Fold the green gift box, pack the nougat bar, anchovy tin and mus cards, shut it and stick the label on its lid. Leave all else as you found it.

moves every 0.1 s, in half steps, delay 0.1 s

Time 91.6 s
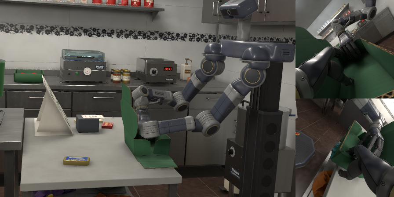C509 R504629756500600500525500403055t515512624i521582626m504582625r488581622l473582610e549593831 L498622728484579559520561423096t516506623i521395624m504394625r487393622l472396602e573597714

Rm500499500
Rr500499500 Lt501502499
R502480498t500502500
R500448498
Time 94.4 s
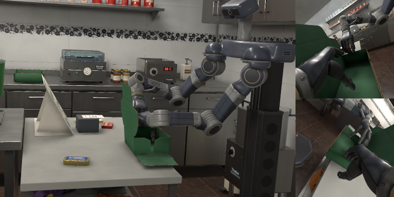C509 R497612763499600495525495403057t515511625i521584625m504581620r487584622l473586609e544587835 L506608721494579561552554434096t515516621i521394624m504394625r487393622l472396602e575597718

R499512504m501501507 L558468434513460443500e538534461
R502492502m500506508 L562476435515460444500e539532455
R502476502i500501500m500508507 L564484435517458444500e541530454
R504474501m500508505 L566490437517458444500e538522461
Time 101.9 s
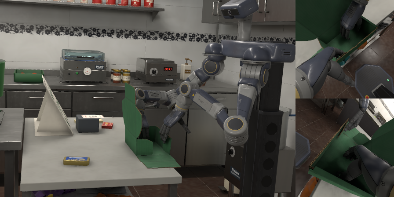C509 R500630740500600499527500404057t515511625i521583626m504583625r487584622l473586609e538590822 L538613717533590527594465503096t515512623i521393624m504394625r487393622l472396602e590589647

Rt500498500 L462500415523494497500
L488502391533486497500
Ri500503500 L510502404533484499500i499500500e599524501
L509498451518492501500
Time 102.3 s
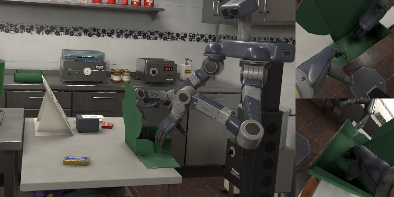C509 R500630740500600499527499404057t515511625i521583626m504583625r487584622l473586609e538590822 L533613698532582547593463503096t515512623i522395625m504394625r487393622l472396602e604591645

hold
Ri500504500
Rt500498500
L500502500
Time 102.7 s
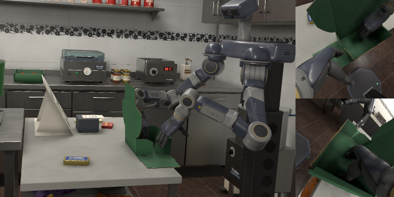C509 R500630740500600499527500404057t515511624i521583626m504584625r487584622l473586609e538590822 L534612695531580551593463503096t515512623i521395624m504394625r487393622l472396602e610593645

hold
L502500498502496498500t500497501i500503501m500503500r500503500l500502501
L513502482514478490500t500489501i500511501m500511500r500512500l500509504
L528506464526458478500t500489501i500511501m500512500r500512500l500508504
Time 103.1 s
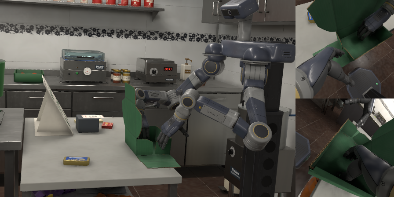C509 R500630740500600499527500404058t515511624i521583625m504583625r487584622l473586609e538590822 L534613695530579554592461505096t515511623i521396625m504396625r488395622l472397603e611593645

L537510455532448473500t500488500i500512500m500512500r500511500
L539510453537446471500t500489500i500510500m500512500r500512500l501507503
Rt500497500i499504499 L540512451537446471500t500488500i500511500m500512500r500512500l501512503e561526552
L539516453537448471500i500504500m500503500r500506500l500508502e553522554
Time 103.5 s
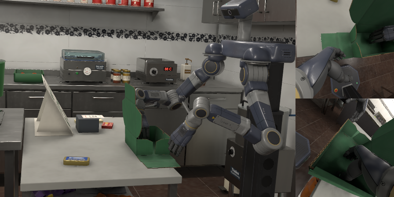C509 R500630740500600499527500404058t515511624i521583625m504583625r487584622l473586609e538590822 L542614686517556581576440526068t515495624i521412626m504412625r488411622l472407607e624600654

L541522456537450471500t500498500m500502500l500505501e543522561
Ri500503500m500504502 L541528456537452471500t500496500i500502500m500502500r500501500l500502500e535522564
L534534461534456475500t501485498i500509499m500506499e521520560
Ri500502501 L525542465532458476500t500499500i500501500m500501500l500501500e493528574
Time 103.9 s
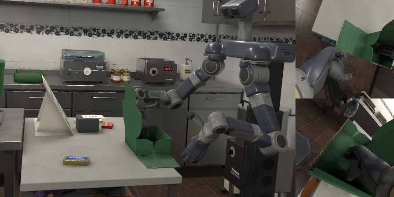C509 R500630740499600500527500404059t515510624i520584624m504583624r487584622l473586609e538590822 L550618676491529595549418530057t515488624i521416626m504416625r488416622l473415609e634605668

L515554468532460476500i501500500m500501500e461534585
Rm501505503 L504564474532464478500i500497500m500499500e449526573
Rt500498501i501502501 L479550491522476485500e460514535
Rt500498501i501501501 L455526505e476504498
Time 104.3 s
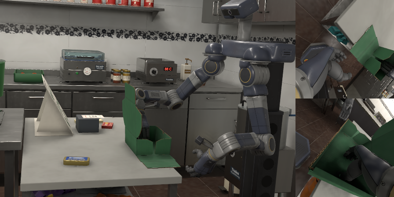C509 R500630740499600499527500404059t515510624i521584625m504583625r487584622l473586609e538590822 L552629670466509594528406519055t515488624i521418625m504418625r488417622l472415609e628611685

L446510508e485498476
L448502506
Rt499500500i500501500m500502501 L467476503498500502500
Rt500506500i500498500m500499500 L488444502495500507500
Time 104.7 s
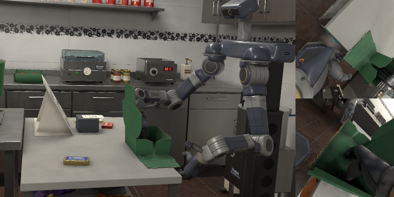C509 R500630740499600499527500404058t516510625i521584626m505583626r487584622l473586609e538590822 L541630671465508593526405518055t515488624i521418625m504418625r488417622l472415609e624611681

Rt500510499i500495499m500498499 L495422507485510520500
L491412519473522534500
L492414537461532547500e503498490
Rt500508499i500496500 L494418554453538556500e503502507
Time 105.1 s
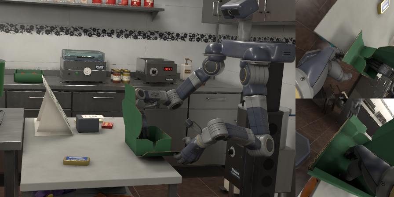C509 R500630740499600500527500404058t515510624i521584625m504582625r487584622l473586609e538590822 L540614674473517595546416528056t515488624i520417625m504418625r488417622l472415609e624610678

Rt500506500m500500501 L490430565450542561500i501502500e498502512
Rt500505500i500497501 L485444571453546560500
Rt500502501 L489468549470532540500
Rt500501500 L493490519489514517500i501502501
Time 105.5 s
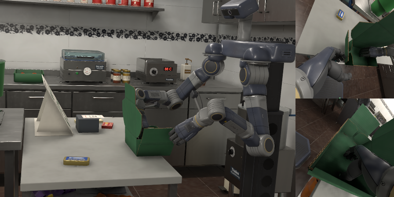C509 R500630740499600500527500404056t515512624i521584625m504582625r487584622l473586609e538590822 L538601687490544589585456531056t515488624i521417625m504418625r488417622l473415609e624610678

Ri500498500m500501500 L497500504
hold
Rt500501500
hold
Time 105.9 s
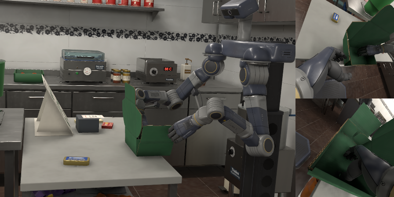C509 R500630740500600500527500404057t515511624i521584625m504582624r487584622l473586609e538590822 L538600688491545589587460529055t515489624i522419626m504418625r488417622l472415609e624610679

Rt500500501 L497500504i500500499
L495502503
Ri500499501
Li499499500
hold
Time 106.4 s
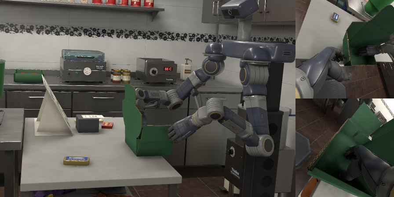C509 R500630740499600500527500404057t515512625i521584625m504582625r487584622l473586609e538590822 L537600688491545589587460529055t515489624i521419625m504418625r488417622l472415609e624610679

Li499499500
L499500504495504505500i500499500
L499498510485514516500
L498498516478524527500
L497498518475528531500
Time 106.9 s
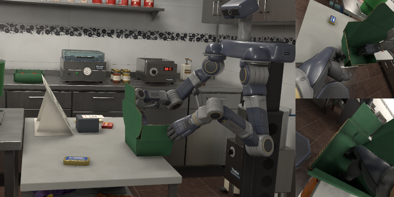C509 R500630740500600500527500404057t515512625i521584625m504582625r487584622l473586609e538590822 L538600689494551586592469525056t515489624i520417625m504418625r488417622l472415609e623611679

L495498518475526533500i501500500
L495500518475522535500
L495502518474520537500
L495502519472520536500
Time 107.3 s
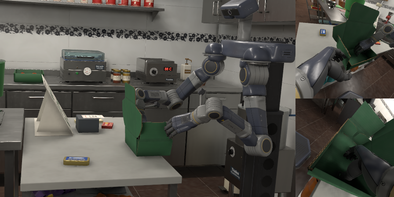C509 R500630740500600500527500404057t515512625i521584625m504583625r487584622l473586609e538590822 L537601692494565575599498510056t515489624i521417625m504418625r488417622l472415609e623611683

L488502527470528536500i501501501
L475502547464546535500e496492445
L463506557460560535500
L463516547460564536500i500501500
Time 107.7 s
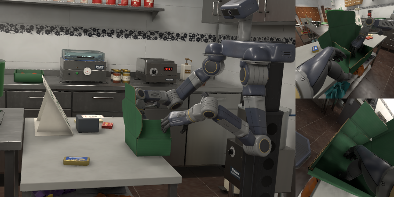C509 R500630740499600500527500404057t515512625i521584625m504583625r487584622l473586609e538590822 L532602701494582556593526472055t515489624i521419626m504418625r488417622l472415609e621610676

L467524529464564537500
L469530518469562534500i500498500
L471530508468562527500
L472528500464560521500i499497499
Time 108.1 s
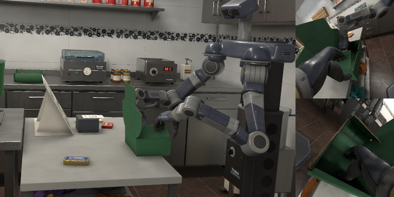C509 R500630740500600500527500404057t515511625i521584625m504583625r487584622l473586609e538590822 L526607704494592539565533431055t515489624i522419626m504418625r488417622l472415609e613605661

L476520496468550513500
L486512498483526506500m500499501
Li500501500
hold
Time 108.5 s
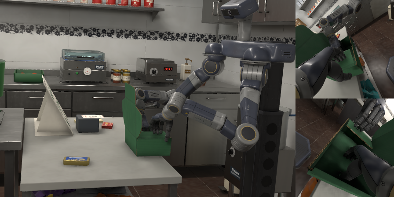C509 R500630740500600500527500404057t515512625i521584625m504583625r487584622l473586609e538590822 L522611703495597523538523411056t515489624i521417625m504419625r488417622l472415609e600596651

hold
L494514501484512500500t500495500i500505501m500504501r500505500l500505500
L485528504470526500500i500505500e451464476
L487536506472518498500i500505500m500505500r500505500l500505500e458470484
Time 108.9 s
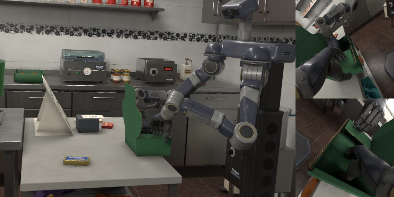C509 R500630740499600500527500404057t515512625i521584625m504583625r487584622l473586609e538590822 L521613703496599516532516407052t515487625i521420626m505419625r488419622l472418609e598594650

L493536507481506495500t500496500i500506500m499505500r500505500l500505500
L499536506484500496500t500496500m499500500r500505500l500505500
L499534504488498496500t500496500i500499500r500505500l500505500
L499532504490498497500t500496500r500505500l500505500
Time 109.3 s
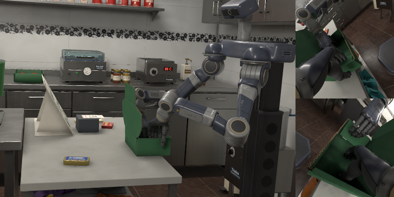C509 R500630740500600500527500404057t515512625i521584625m504583625r487584622l473586609e538590822 L520620704499600502527502404042t515482625i521426626m504423625r488425622l472424609e591590648

L502530502490498497500t500496500i500498500r500505500l500505500
L502526500490500499500t500495500r500500499l500505500
L500522500492500499500t500495500r500499500l500505500
L500516498t500495500l500505500
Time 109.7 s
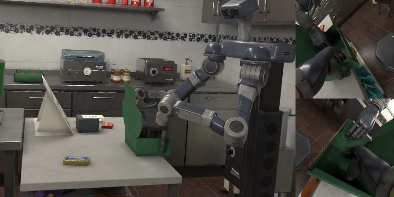C509 R500630740500600500527500404057t515512625i521584625m504583625r487584622l473586609e538590822 L520626704501600495527495404039t515477625i521423625m504422625r488428621l472430609e590591649

L501508496t500495500l500505500
L501500496t500496500l500505500
L501496496502500500500t500496500l501500500
L501494494506500501500t500496500l501499500
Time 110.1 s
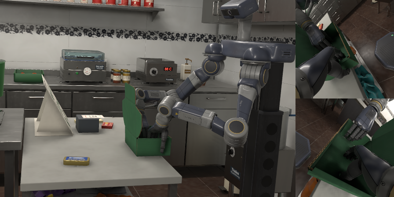C509 R500630740500600500527500404057t515512625i521584625m504583625r487584622l473586609e538590822 L520627704501600494527494404034t515472625i521423626m504422625r488426622l472434609e590591649

L501494492510498501500t500496500
L501496496510498501500t500495500
L500496498510500503500t500495500
L500494498510500503500t500499499i500501500m500501500l500495500
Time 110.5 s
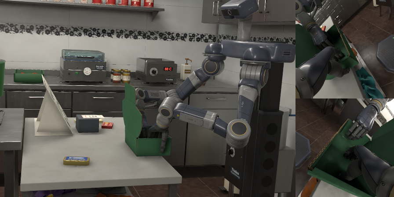C509 R500630740500600500527500404057t515512625i521584625m504583625r487584622l473586609e538590822 L521626703500600500527500404031t515468625i521423626m504422625r487425622l473431609e593592649

L500494498512500504500t501487495i500508499m500504499r500503499
L500496498514498504500t503474489i500515497m501508498r500504499
L500496498514498504500t504467484i500519495m501510497r500506499l499500500
L500494500512500502500i499515496l500501500
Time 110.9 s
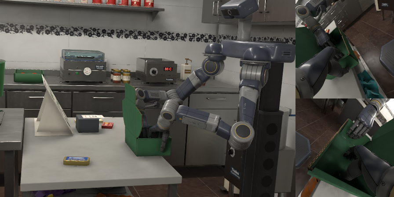C509 R500630740500600500527500404057t515511625i521584625m504583625r487584622l473586609e538590822 L521625702497600509527510404021t516463623i521428625m504427624r487428621l473427609e596594650

L499494504510502501500t503471486i499515496m500506499r500504499
Lr500505499l500501500
L499492506
hold
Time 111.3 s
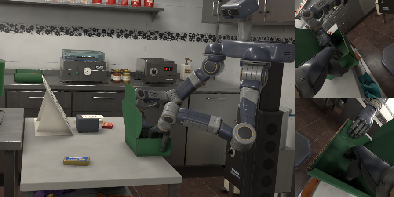C509 R500630740500600500527500404057t515511625i521583625m504583625r487584622l473586609e538590822 L521625702496599514527515405018t516462623i521429625m504428624r487429621l473428610e598596651

Ll500502500
Lr501504499
Lt503471486i500514496m500506498
Ll500502500
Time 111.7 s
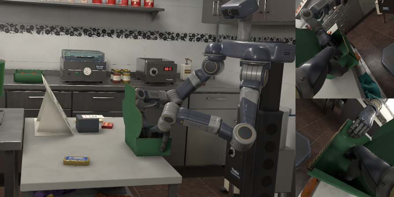C509 R500630740500600500527500404057t515511625i521583625m504583625r487584622l473586609e538590822 L521625701496599514527515405015t516461623i521431624m504430624r488431621l473430610e598596651

hold
Lm500504499
Li499512497r500503500l500500499
Ll500499500
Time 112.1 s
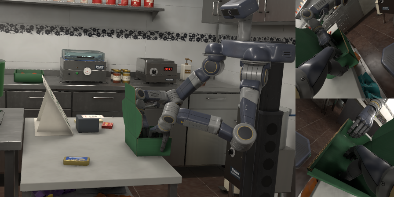C509 R500630740500600500527500404057t515511625i521583625m504583625r487584622l473586609e538590822 L521625701496599514527515405012t516460623i521433624m504432624r488432621l473431610e598596651

L499492510506500503500
L499492508512500504500r500504499e508502501
L497492508512500504500l500501500
L497492508508500503500t503471486i500513496m500505499l500502500
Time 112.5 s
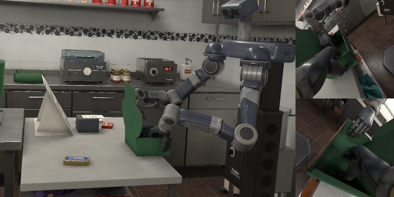C509 R500630740500600500527500404057t515511625i521583625m504583625r487584622l473586609e538590822 L521625701495598519527519406011t516459623i521434624m504433624r488433621l473430610e600596651

L499490510506500501500
Lr500504499l500502500
Lt503471486m500504499l500502500
Rt500504499i500500501 L497492510i499511497r500503499
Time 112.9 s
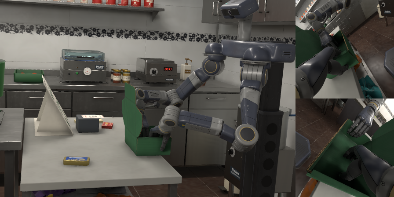C509 R500630740500600500527500404058t515509625i521581625m504583625r487584622l473586609e538590822 L521625701494598521526522406005t516456623i521437624m504436623r488436620l473432609e600597652

Rt500506499i500499500m500499500 Lm500503499l500502499
Lt502472485i499511496m500504498l500502499
R503510507t500505500i500500501 Lm500504499
R501486504t500504501i500501501m500500501 Li500511496l500501500
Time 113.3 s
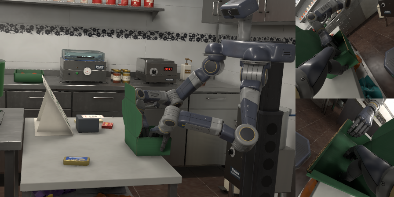C509 R500630740500600500527500404056t515510624i521581625m504582624r487584622l473586609e538590822 L521625701495598521526522406004t516456623i521437624m504436623r488436620l473434609e600597652

R491456493 L484492496i500512496r500503499
R473430476t500497500i500503499m500501500 L469496475t502474487i500514496m501505498
R457418461502502502500i500502500m500501500 L456498459500502502500t501476487i500516495m501506498l500501500
R445418449502504500500i500501500 L443498449
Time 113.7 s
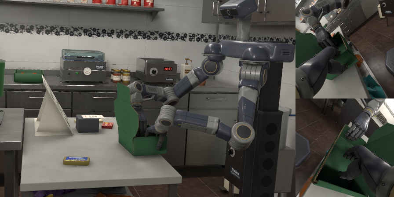C509 R494617736499600502527502404057t515512624i521583625m504583625r487584622l473586609e530582818 L514624697494597522525522406004t517454623i521435625m504435624r487436620l473434609e595593650

R445420449500504500500e439432450 L441498449500502500500
R452420456 L448500456500502500500
R470440473 L466498471500502502500
R491472491
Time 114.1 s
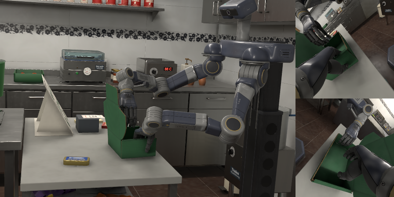C509 R483601726500600502525502403058t515511624i521583626m504583625r487584622l473586609e519569808 L503624687495597522524522406004t517454623i522435625m504435624r487436620l473434609e584587648

L502498500
hold
R502502502500502500500
hold
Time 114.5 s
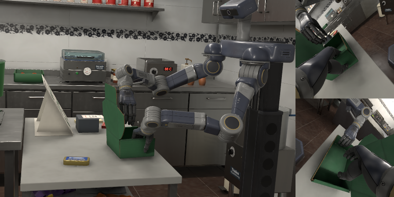C509 R484601726500600502525502403058t515511624i521583626m504583625r487584622l473586609e519569808 L503624687494597522524522405004t517454623i522435625m504435624r487436620l473434609e584587648

R502500500 Lt500476488i499517494m500507497r501503499l501502500
L504498501
hold
hold
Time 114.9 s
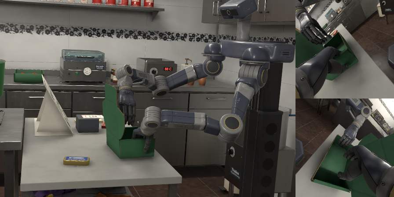C509 R483601726500600502524502403058t515511624i521583626m504583625r487584622l473586609e519569808 L503624687494597522524522405004t517454623i522435625m504436624r488436620l473435609e584587648

hold
L502500500 B500498500
L502500500502500500500 B501489500
B502474500
B503460500
